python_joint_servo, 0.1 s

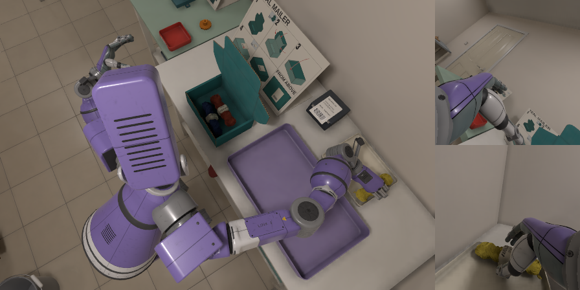R joints 120 31 -108 50 35 -84 136, 721 -442 45, 43 -39 -81, -13 -92 38, 56, tips 15 11 125, 21 82 126, 4 82 125, -13 83 122. L joints 21 14 88 124 103 -67 30, 288 492 214, 86 -51 2, -48 -81 -33, 96, tips 15 12 123, 21 -106 124, 4 -106 125, -13 -107 122. Torso joints 319. Base. Camera 141 -205 1004, 21 25 -95, 78 -62 0
right.servo_j([2.094, 0.543, -1.882, 0.881, 0.605, -1.465, 2.367])
right.gripper.move(0.056)
right.move_thumb(0.015, 0.011, 0.125)
right.move_index(0.021, 0.082, 0.126)
right.move_middle(0.004, 0.082, 0.125)
right.move_ring(-0.013, 0.083, 0.122)
left.servo_j([0.363, 0.246, 1.529, 2.162, 1.795, -1.162, 0.516])
left.gripper.move(0.096)
left.move_thumb(0.015, 0.012, 0.123)
left.move_index(0.021, -0.106, 0.124)
left.move_middle(0.004, -0.106, 0.125)
left.move_ring(-0.013, -0.107, 0.122)
torso.move(0.319)
base.move(0.000, 0.000, 0.000)

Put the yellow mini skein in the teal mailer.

right.servo_j([2.068, 0.531, -1.878, 0.835, 0.596, -1.431, 2.368])
right.gripper.move(0.049)
right.move_thumb(0.015, 0.017, 0.125)
right.move_index(0.021, 0.077, 0.126)
right.move_middle(0.004, 0.076, 0.125)
right.move_ring(-0.013, 0.078, 0.122)
